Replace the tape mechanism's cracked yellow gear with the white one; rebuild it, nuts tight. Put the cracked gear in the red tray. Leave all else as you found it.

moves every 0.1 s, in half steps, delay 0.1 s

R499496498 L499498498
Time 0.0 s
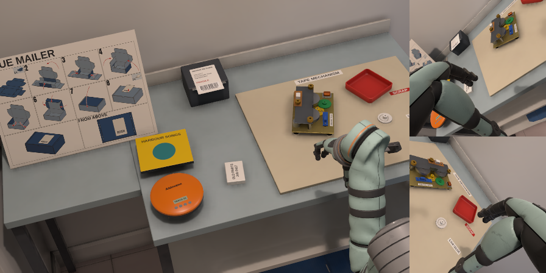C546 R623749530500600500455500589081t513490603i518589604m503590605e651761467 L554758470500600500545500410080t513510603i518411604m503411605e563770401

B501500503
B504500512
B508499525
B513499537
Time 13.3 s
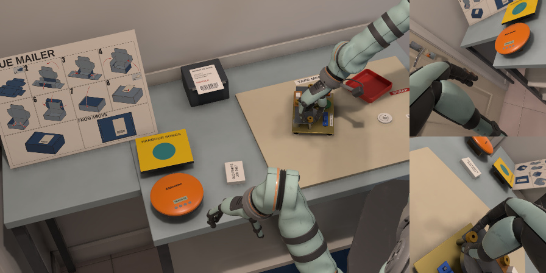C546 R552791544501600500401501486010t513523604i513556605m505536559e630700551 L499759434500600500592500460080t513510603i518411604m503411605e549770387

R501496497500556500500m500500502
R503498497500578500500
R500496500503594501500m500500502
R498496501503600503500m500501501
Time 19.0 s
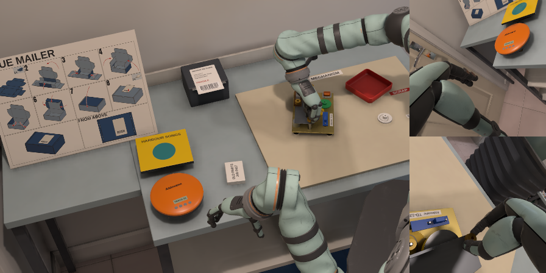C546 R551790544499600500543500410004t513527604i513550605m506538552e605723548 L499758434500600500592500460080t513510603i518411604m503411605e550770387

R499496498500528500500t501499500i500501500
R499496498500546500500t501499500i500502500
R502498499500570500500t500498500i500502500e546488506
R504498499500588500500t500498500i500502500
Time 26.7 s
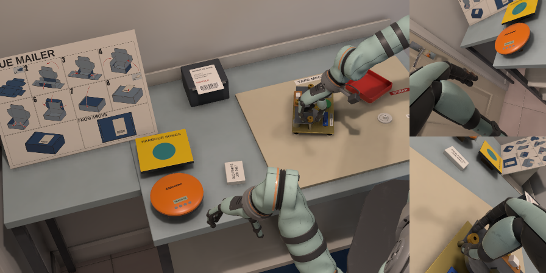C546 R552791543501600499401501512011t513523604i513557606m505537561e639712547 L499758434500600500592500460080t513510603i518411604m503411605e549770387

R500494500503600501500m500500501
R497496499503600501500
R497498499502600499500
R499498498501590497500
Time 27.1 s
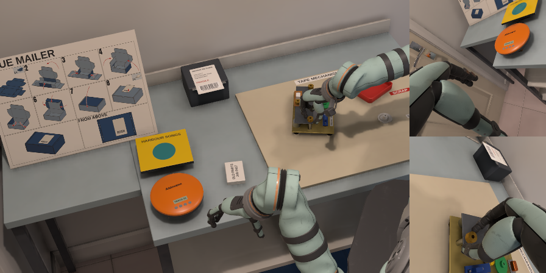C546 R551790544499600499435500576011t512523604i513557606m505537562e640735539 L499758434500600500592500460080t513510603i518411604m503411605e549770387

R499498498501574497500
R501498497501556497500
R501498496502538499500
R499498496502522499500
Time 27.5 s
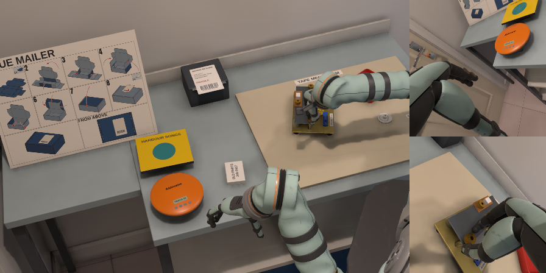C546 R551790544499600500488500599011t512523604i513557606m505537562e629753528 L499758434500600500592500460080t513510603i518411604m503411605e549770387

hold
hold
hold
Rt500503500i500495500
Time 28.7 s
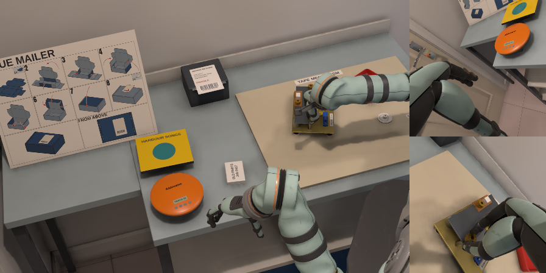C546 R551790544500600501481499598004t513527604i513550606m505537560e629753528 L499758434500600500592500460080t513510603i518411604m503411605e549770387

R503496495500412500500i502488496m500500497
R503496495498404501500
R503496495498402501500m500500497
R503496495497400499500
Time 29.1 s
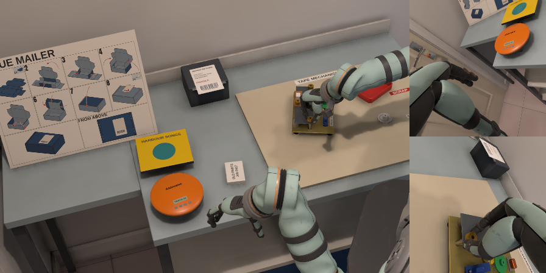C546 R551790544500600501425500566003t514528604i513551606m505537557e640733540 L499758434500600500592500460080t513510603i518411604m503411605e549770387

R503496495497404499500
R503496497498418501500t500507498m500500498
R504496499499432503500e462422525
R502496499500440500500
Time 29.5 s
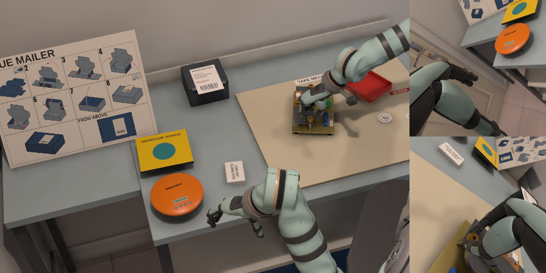C546 R551790543501600500400501505003t512529604i513551606m506537555e639712547 L499758434500600500592500460080t513510603i518411604m503411605e549770387

R501494504500442500500m500501498e472480510
R503494501500440500500e496520499
R502496499500436500500
R502496499498426501500
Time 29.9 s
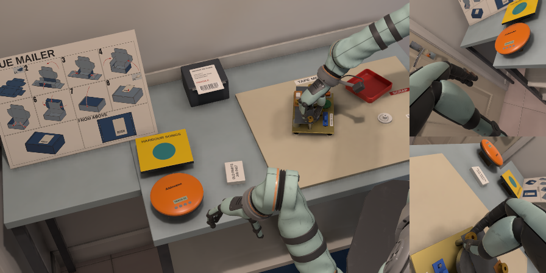C546 R551790544500600501408501461003t514529604i513551606m506538553e634707550 L499759434500600500592500460080t513510603i518411604m503411605e549770387

R502496499498414501500
R499496498500404500500
R499496498499400498500
R499496498499402498500
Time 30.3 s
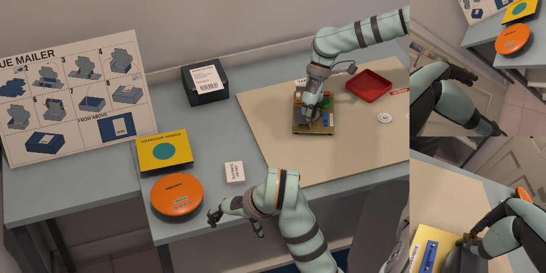C546 R551790544499600501452500413003t514529604i513551606m506538553e627717549 L499758434500600500592500460080t513510603i518411604m503411605e549770388

R499496496502402499500
R499494496502410499500
R501494496501422497500
R501496496501442497500
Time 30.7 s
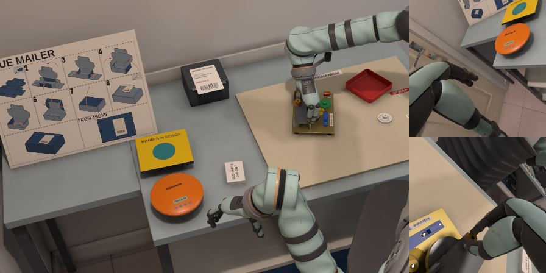C546 R551790544499600500518500402004t514528604i513551606m506538553e612723549 L499758434500600500592500460080t513510603i518411604m503411605e549770388

R499496496500460500500
R501494496500478500500t499507498
Ri501490496
R499496496502498499500t498506498i501491497
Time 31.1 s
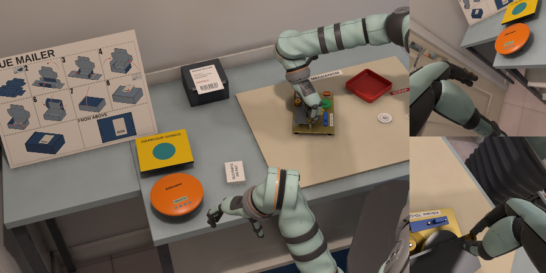C546 R551790544499600500543500409004t514527604i513550606m506538552e606723548 L499758434500600500592500460080t513510603i518411604m503411605e550770388

Rt498503499i501494498m500500501
Rm500500502
R501496497500502500500t499502499i500497499m500500501
R501496497500506500500t500501500i499500500m500500499
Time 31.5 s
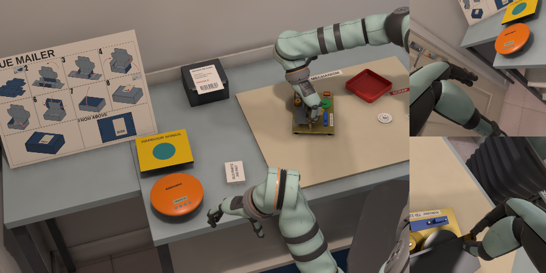C546 R551790544499600501543501410005t513526604i513550606m506538554e605723548 L499758434500600500592500460080t513510603i518411604m503411605e550770388

R499496498500518500500t500499500i500501500
R499496498500538500500t500499500i500502500
R502496499500562500500t500498500i500502500
R502496499498582501500t500497500i500503500e557486506
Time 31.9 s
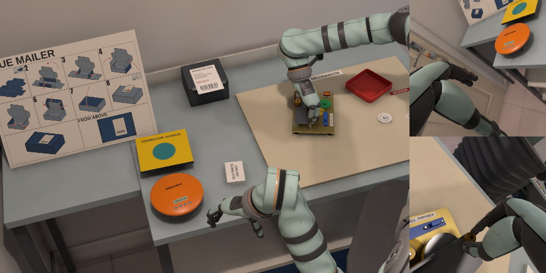C546 R551790544500600501522501403007t513525604i513552606m506538552e608723549 L499758434500600500592500460080t513510603i518411604m503411605e549770388

R503496501499594503500t500497500
R502496499501598502500t500499500i500503500m500500502
R503498497500598500500t500499500m500499505
R503498497501598502500m500498506
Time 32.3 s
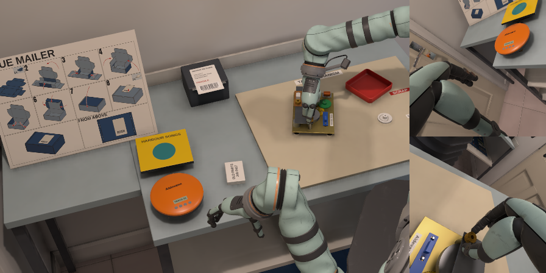C546 R551790544500600501454501411011t513523604i513555606m506538553e622719550 L499758434500600500592500460080t513510603i518411604m503411605e549770387

R501496497501598502500
R502496499501598502500m500499503
R503498497501590502500m500499503
R502496493499574503500m500500502
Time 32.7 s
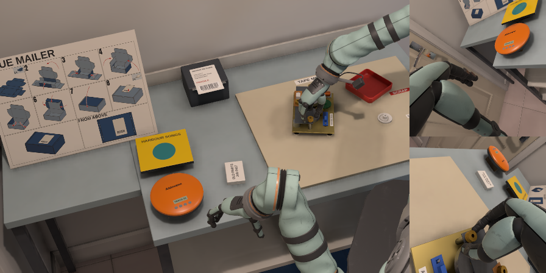C546 R552790545501600501406502466011t513522604i513556606m506536559e634710549 L499758434500600500592500460080t513510603i518411604m503411605e549770387

R499496490497562503500m500500502e528516490
R499498492498566501500e545568477
R501496497500584500500m500501501
R501496502503596501500
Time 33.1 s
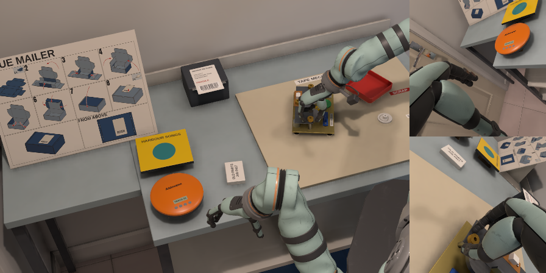C546 R552790543501600499401501517011t513522604i513556606m506535561e639712547 L499758434500600500592500460080t513510603i518411604m503411605e549770387

R501496502504600501500m500501501
R500496500503600501500
R497496499503600501500
R497496499502592499500
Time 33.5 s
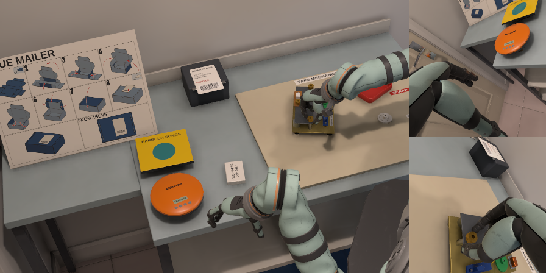C546 R552790544499600499440500580012t513522604i513556606m506536562e641735539 L499758434500600500592500460080t513510603i518411604m503411605e549770387

R499496498501578497500
R499498498501560497500
R501498497501542497500
R501498496501526497500
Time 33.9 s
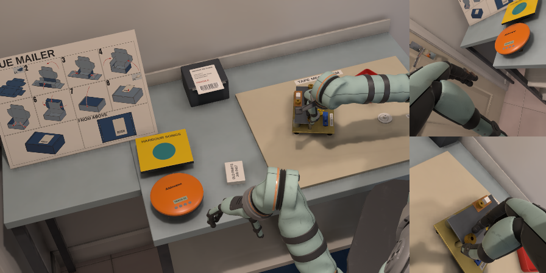C546 R551790544499600500489500599012t513522604i513556606m506536562e630754527 L499758434500600500592500460080t513510603i518411604m503411605e549770387

hold
hold
hold
Rt500505500i500493499
hold
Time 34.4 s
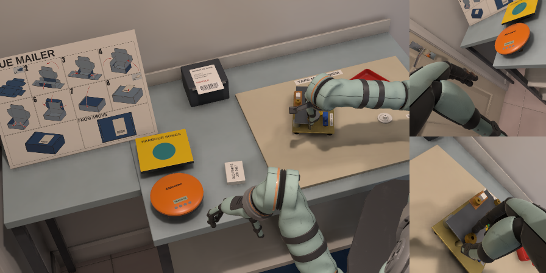C546 R551790544500600500497500600012t513522604i513556606m506536562e626758523 L499758434500600500592500460080t513510603i518411604m503411605e549770387

R501496497500498500500i500494500
R501496497500496500500t500504500i500501500
R501496497500494500500t500502499i501497499e504490513
R501496497500490500500t500506498i501492497m500500498e508484518
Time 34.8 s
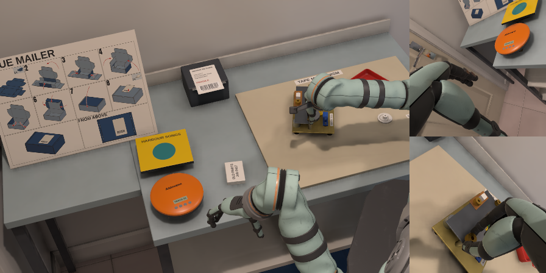C546 R551790544500600500496500600006t513526605i513552606m506536562e626757524 L499758434500600500592500460080t513510603i518411604m503411605e549770387

R501496497500474500500t501510497i502488496m500500497e523468530
R501496497500454500500t500509497
R503496497500430500500t500510497m500500497
R503496495500412500500
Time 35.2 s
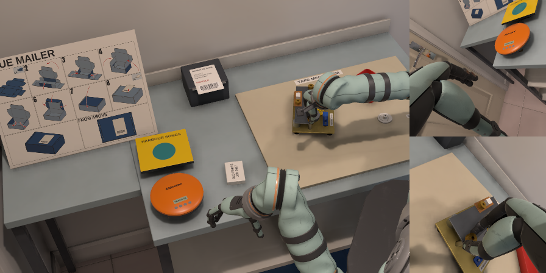C546 R551790544500600500476500597004t514527604i513550605m506537560e631750531 L499758434500600500592500460080t513510603i518411604m503411605e549770387

R503496495500404500500m500500497
R503496497498400501500
R503496497498400501500e516386543
R503496495498404501500t500508498m500500497
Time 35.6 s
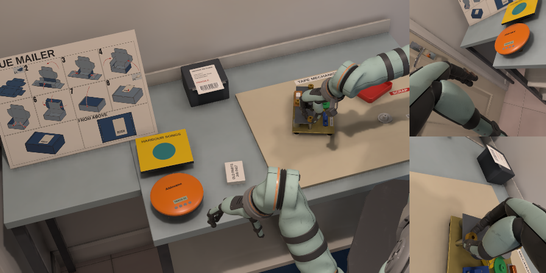C546 R551790544501600500419500558003t514528604i513551605m506537557e642729541 L499758434500600500592500460080t513510603i518411604m503411605e549770387

R501496497498418501500
R502496499498432501500
R503496501500438500500
R503496503500440500500m500501499
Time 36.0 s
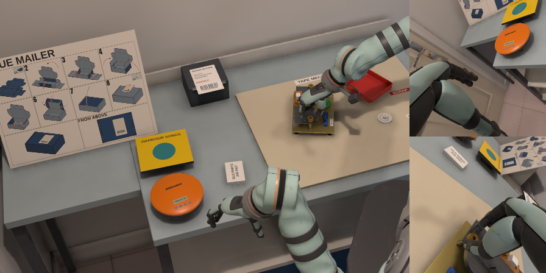C546 R551790544501600500400501499003t513528604i513551605m506537554e637709549 L499758434500600500592500460080t513510603i518411604m503411605e549770387

R503496501500438500500
R501496497500436500500
R501496497498426501500
R502496499498412501500
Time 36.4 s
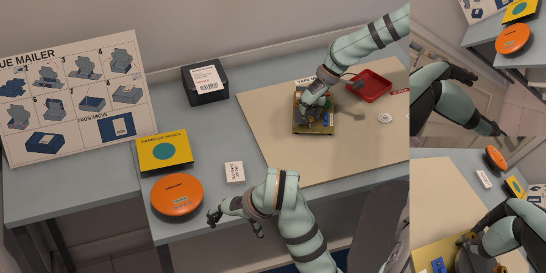C546 R552790544500600501411501454003t515529604i513552605m506538553e633709550 L499758434500600500592500460080t513510603i518411604m503411605e549770387

R499496498500402500500
R499496498500400500500t498506498
R499496498502402499500
R499496496502402499500
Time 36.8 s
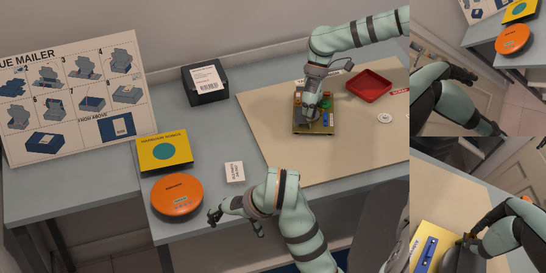C546 R551790544499600500462499408003t515529604i513552605m506538553e623719550 L499758434500600500592500460080t513510603i518411604m503411605e549770387

R501496496501412497500
R501496496501426497500
R501496496501444497500
R501494496502462499500
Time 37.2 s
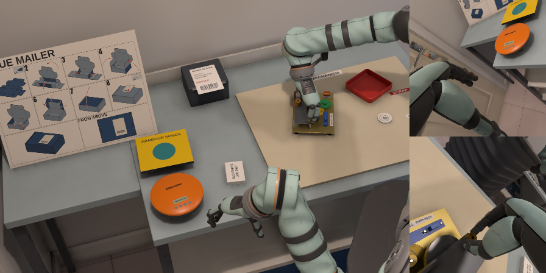C546 R551790544499600499525500403004t514528604i513551605m506538553e609723549 L499758434500600500592500460080t513510603i518411604m503411605e549770387

R501496496502478499500
Rt499509497
hold
Rt499507498i501493498
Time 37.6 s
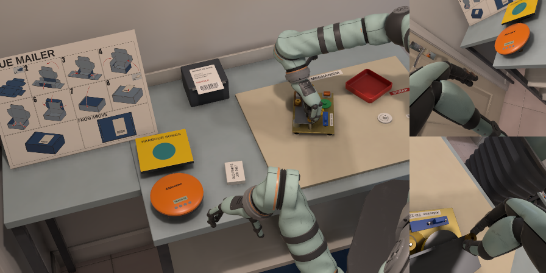C546 R551790544499600500543500410004t514527604i514550605m506538553e605723548 L499758434500600500592500460080t513510603i518411604m503411605e550770387

Rt498504499i500496499
R501496497502502499500t499502500i500498500
R501496497502506499500t500500499i500500499
R499496498500520500500t500499500i500501500e509494501
R499496498500540500500t500498500i500501500
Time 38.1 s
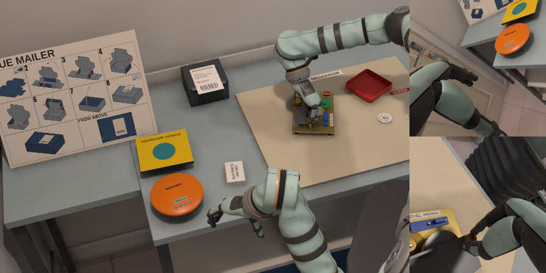C546 R551790544500600500541500409005t514526604i513551605m506538553e605723548 L499758434500600500592500460080t513510603i518411604m503411605e549770387

R502496499500564500500t500498500i500502500
R504498499501584502500t500497500i500502500
R502496499501594502500t500498500
R502496499499598503500
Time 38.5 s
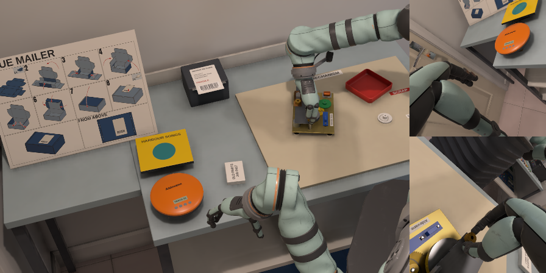C546 R551790544500600501497501400009t514524604i513553605m506538553e614721549 L499758434500600500592500460080t513510603i518411604m503411605e549770387

R503496497499598503500i500501500m500499503e572466501
R503496497500598500500i500502500m500499506
R501498497500598500500t499499500m500499506
R501498497501596502500m499500505
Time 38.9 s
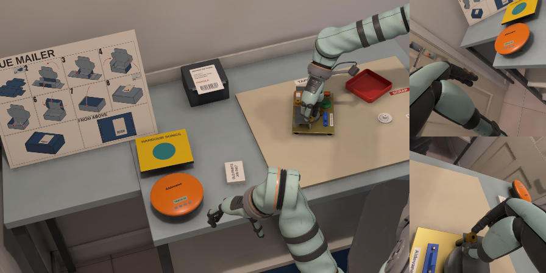C546 R552790544501600501430501429010t514523604i513555605m506537556e629714550 L499758434500600500592500460080t513510603i518411604m503411605e549770387

R503496497501586502500m499499503
R502494493499570503500m500500502e513470500
R499496490499560503500m500500502e528520490
R500498494501564502500e544562479
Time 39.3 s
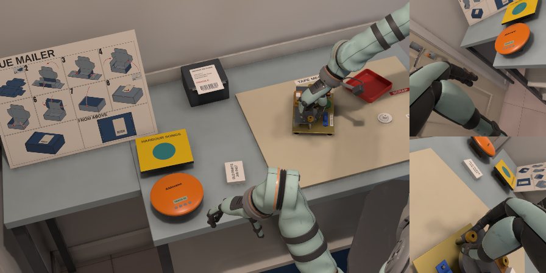C546 R552790544501600500401501485011t513522604i513556605m505536561e634705550 L499758434500600500592500460080t513510603i518411604m503411605e549770387

R501498497501580502500
R501496502501594502500
R499494503503600501500
R500496500502600499500
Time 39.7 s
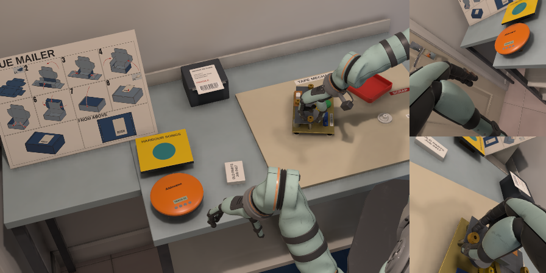C546 R552790543500600499409500542011t513522604i513556605m505536562e642721544 L499758434500600500592500460080t513510603i518411604m503411605e549770387

R500498500502600499500
R499498498502594499500
R499496498502580499500
R499496498501564497500
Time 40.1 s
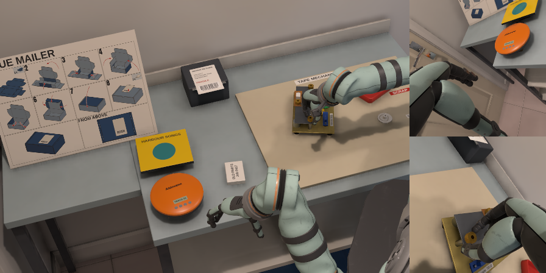C546 R551790544498600499461500592011t513522604i513556605m505536562e635744535 L499758434500600500592500460080t513510603i518411604m503411605e549770387

R499498498501544497500
R501498497501526497500
R501498496501512497500
hold
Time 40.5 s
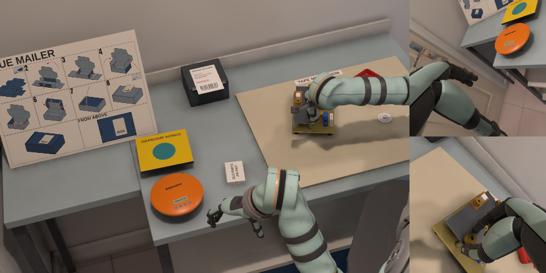C546 R551790544499600500496500600011t513522604i513556605m505536562e627756526 L499758434500600500592500460080t513510603i518411604m503411605e549770387

hold
R501496497t500501500i500499500
R501496497500498500500t500505500i500496500
hold
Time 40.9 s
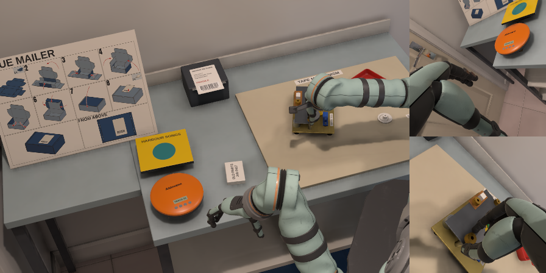C546 R551790544500600500497500600011t513523604i513556605m505536562e626757525 L499758434500600500592500460080t513510603i518411604m503411605e549770387

R501496497500496500500i500495500
R501496497500494500500t500504500i500495500
R501496497500490500500t500501500i500499500
R501496497500474500500t500505499i500496499
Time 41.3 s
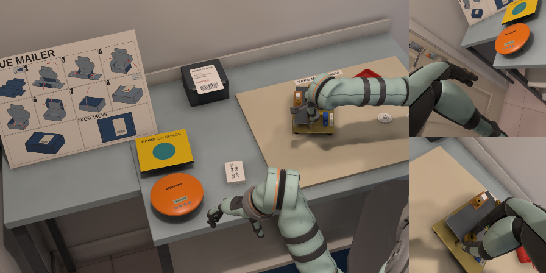C546 R551790544500600500494500600005t513526605i513552606m505536562e627756526 L499758434500600500592500460080t513510603i518411604m503411605e549770387

R501496496500454500500t500509497i501492497m500500498e537444547
R501496497500430500500t501511496i502490496m500500497
R503498497500412500500
R503496497500402500500t500510497i502489497m500500497
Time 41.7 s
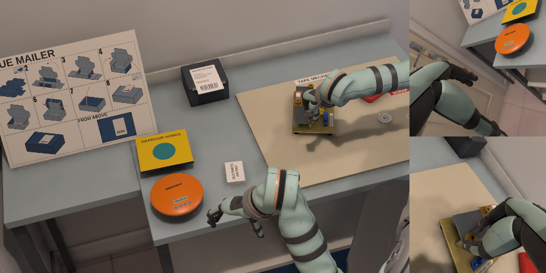C546 R551790544500600500454500589003t514528604i513551605m505536560e634745534 L499758434500600500592500460080t513510603i518411604m503411605e549770387

R503496495500400500500m500500497
R501496496498400501500
R501496496498404501500m500500497
R501496497498418501500
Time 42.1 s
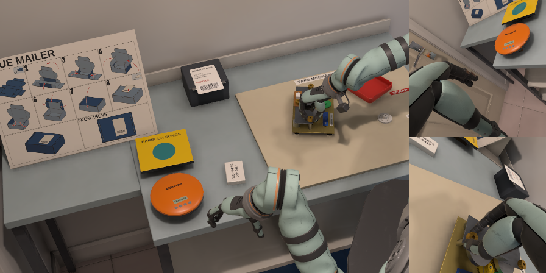C546 R552790544501600501406500534002t513529604i513552606m505536557e642722544 L499758434500600500592500460080t513510603i518411604m503411605e549770387

R502496499498432501500e463416527
R502494499498440501500m500500498
R503496501502442499500e473480509
R501496502502438499500e497524499
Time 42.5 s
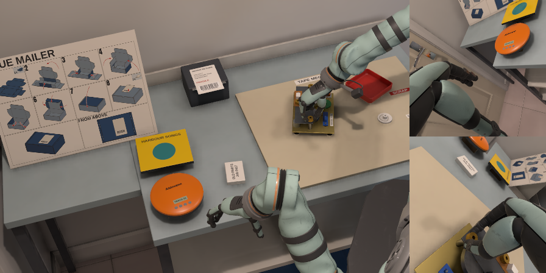C546 R552790544500600500401500483003t513529604i513551606m505537554e635705550 L499758434500600500592500460080t513510603i518411604m503411605e549770387

R502496499498434501500
R501496497498422501500m500501499
R501496497500410500500
R501496497500404500500
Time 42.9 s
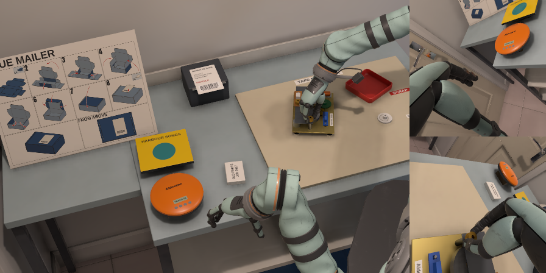C546 R552790544500600501424500435003t514529604i513552606m505537553e632712549 L499758434500600500592500460080t513510603i518411604m503411605e549770387

R499496498500402500500
R499496496501400497500
R501496496501400497500
R501496496502410499500
